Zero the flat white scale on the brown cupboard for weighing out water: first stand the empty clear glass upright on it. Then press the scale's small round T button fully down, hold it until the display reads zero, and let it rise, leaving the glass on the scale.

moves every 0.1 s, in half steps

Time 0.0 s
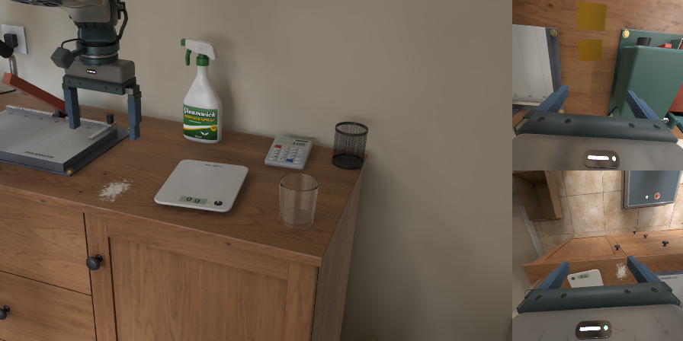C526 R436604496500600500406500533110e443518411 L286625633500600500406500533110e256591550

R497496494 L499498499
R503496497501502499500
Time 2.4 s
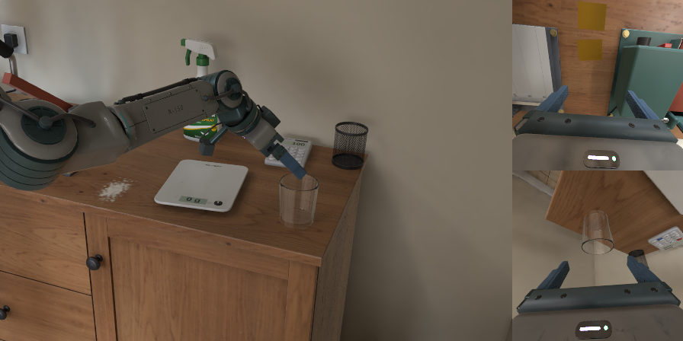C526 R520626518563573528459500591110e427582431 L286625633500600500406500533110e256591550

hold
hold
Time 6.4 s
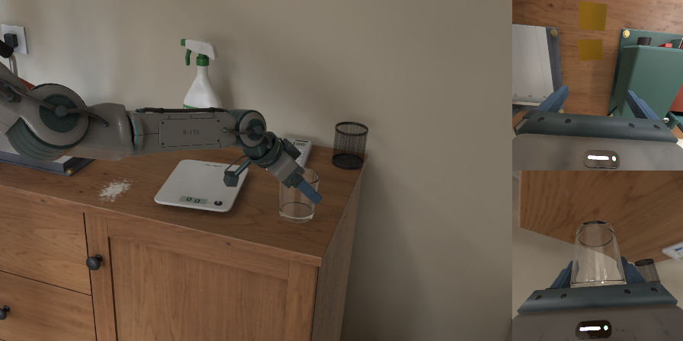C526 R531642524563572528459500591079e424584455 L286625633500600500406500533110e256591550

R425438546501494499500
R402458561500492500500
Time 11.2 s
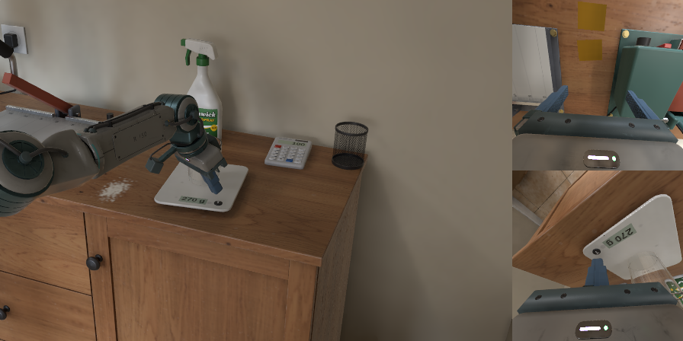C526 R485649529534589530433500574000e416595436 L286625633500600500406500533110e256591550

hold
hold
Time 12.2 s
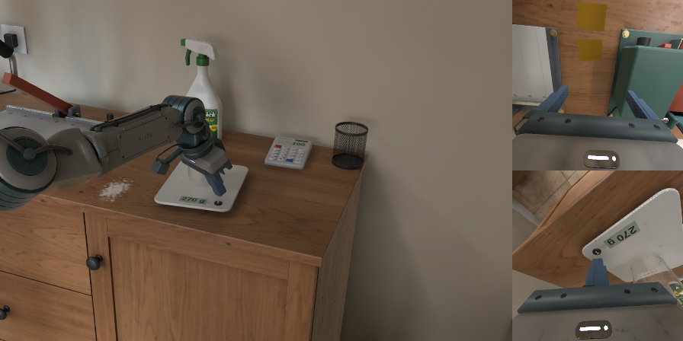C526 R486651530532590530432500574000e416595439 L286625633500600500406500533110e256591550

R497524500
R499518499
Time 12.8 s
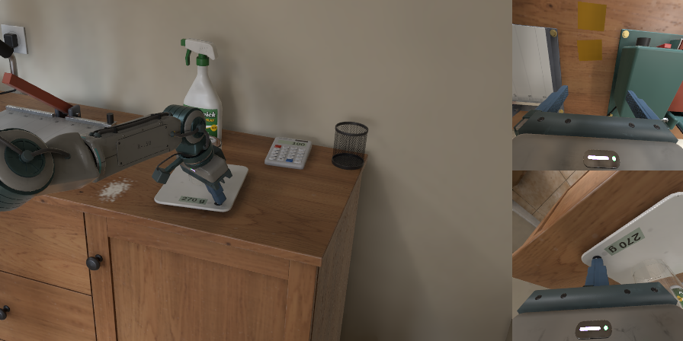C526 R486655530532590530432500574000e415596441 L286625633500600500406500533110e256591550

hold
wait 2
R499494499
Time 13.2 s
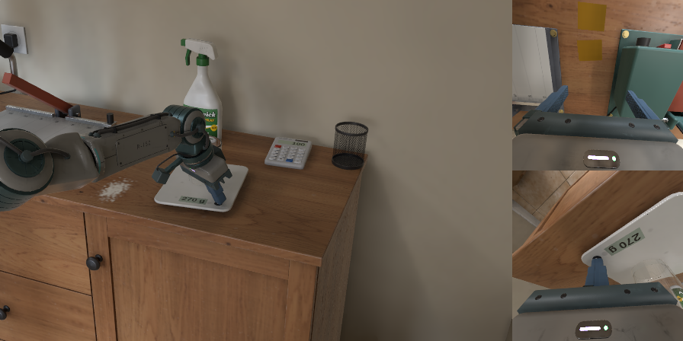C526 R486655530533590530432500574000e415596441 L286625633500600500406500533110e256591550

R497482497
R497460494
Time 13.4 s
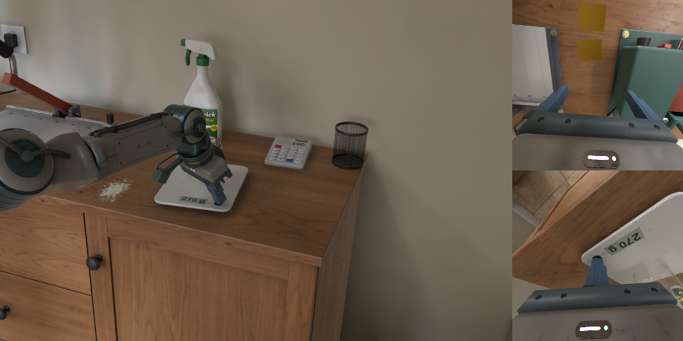C526 R486655530532590530432500574000e415596441 L286625633500600500406500533110e256591550

R498434489500500500540
R497412470500500500540
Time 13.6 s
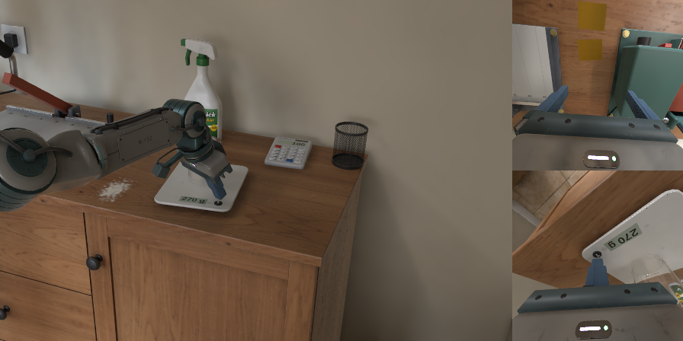C526 R486651530532590530433500574000e416595439 L286625633500600500406500533110e256591550

R496402450500500500540
R497408440500500500540
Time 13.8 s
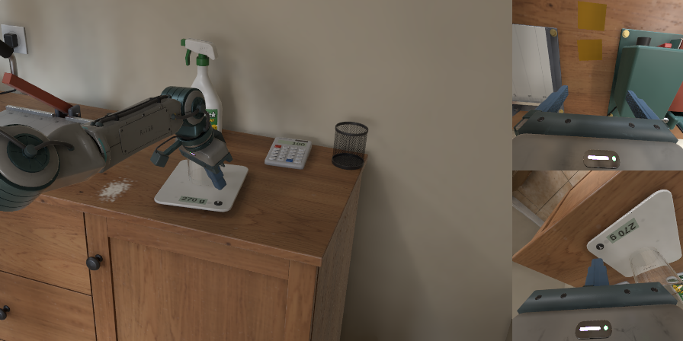C526 R486643526532590530433500574000e419591433 L286625633500600500406500533110e256591550

R496420442500498500540
R495440456500498500540 L499498499
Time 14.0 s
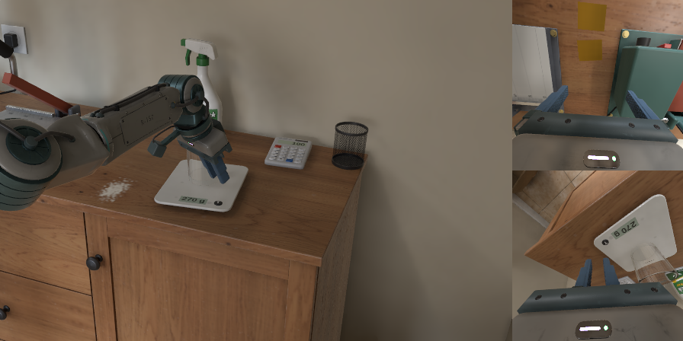C526 R486636521533590530433500574031e423586426 L286625633500600500406500533110e256591550

R496458471500500500540
R497474484501500501540
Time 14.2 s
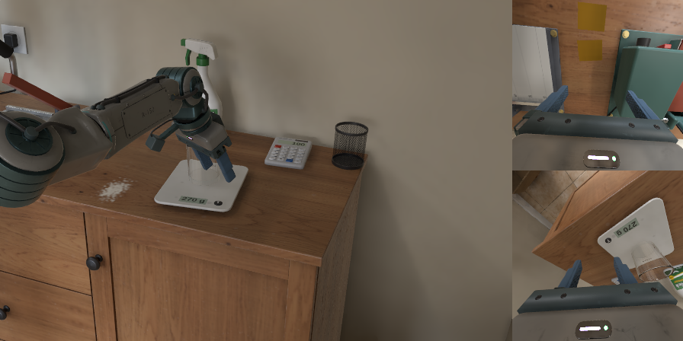C526 R486632518532590530432500574070e425582422 L286625633500600500406500533110e256591550

R498486491500500500540
hold
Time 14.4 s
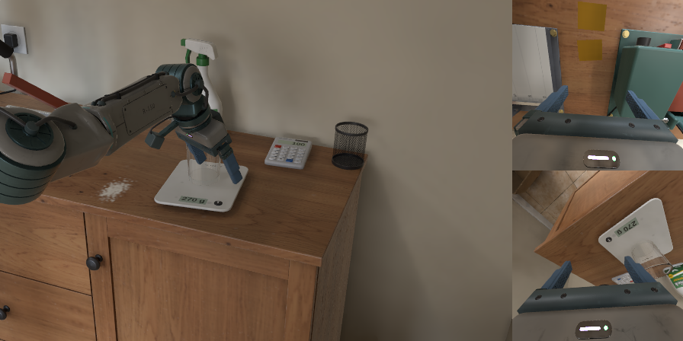C526 R486631518532590530432500574110e426580420 L286625633500600500406500533110e256591550

R497496497500500500500
hold
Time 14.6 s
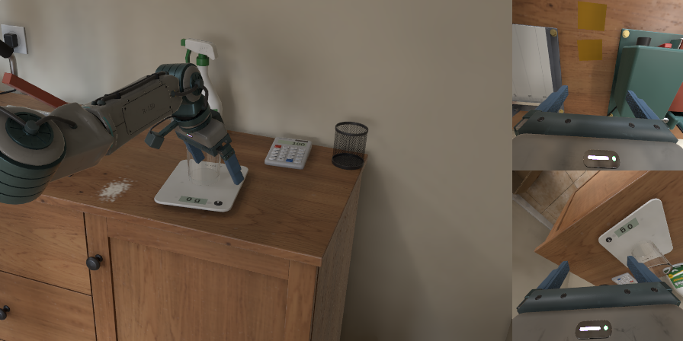C526 R486631518532590530432500574110e426580420 L286625633500600500406500533110e256591550

hold
hold
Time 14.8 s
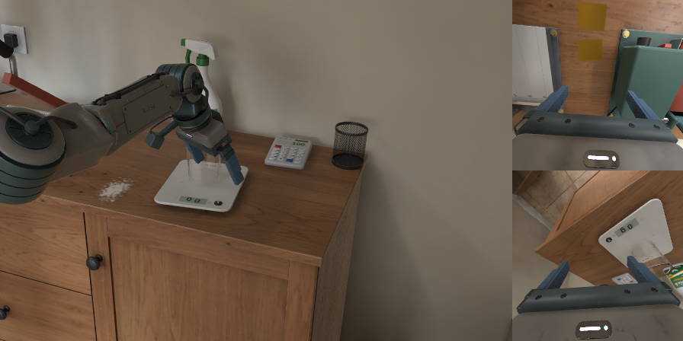C526 R486631517532590530432500574110e426580420 L286625633500600500406500533110e256591550

hold
hold
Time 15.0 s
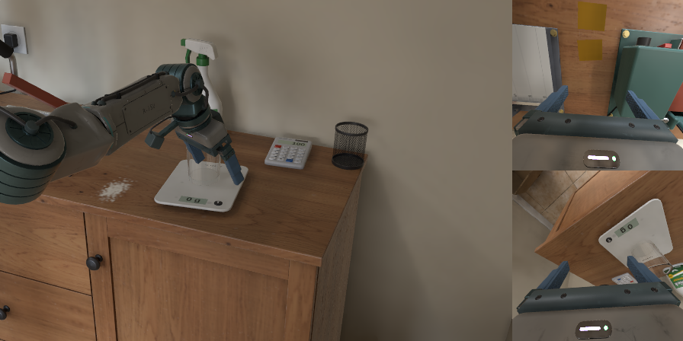C526 R486631517532590530432500574110e426580420 L286625633500600500406500533110e256591550

hold
hold
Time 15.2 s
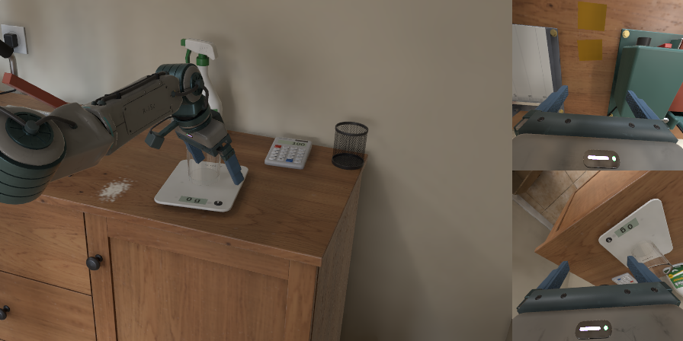C526 R486631518532590530432500574110e426580420 L286625633500600500406500533110e256591550

hold
hold
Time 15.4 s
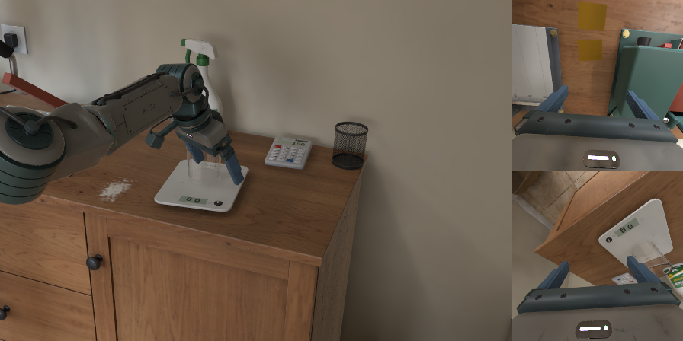C526 R486631517532590530432500574110e426580420 L286625633500600500406500533110e256591550

hold
hold
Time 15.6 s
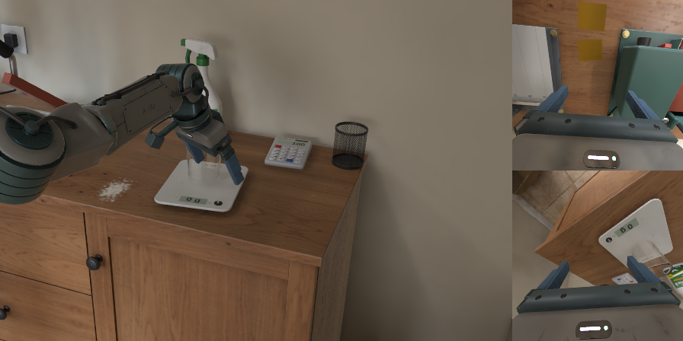C526 R486631518532590530432500574110e426580420 L286625633500600500406500533110e256591550

hold
hold
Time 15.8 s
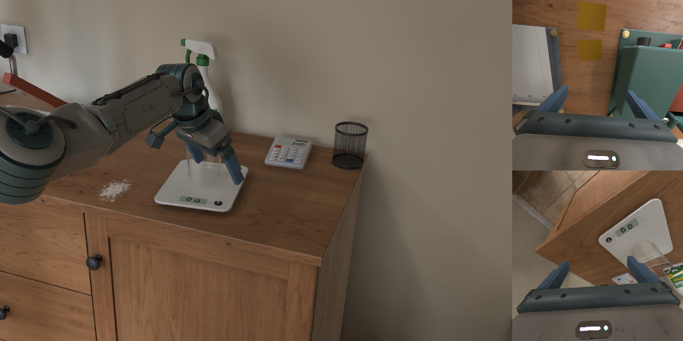C526 R486631518532590530432500574110e426580420 L286625633500600500406500533110e256591550

done
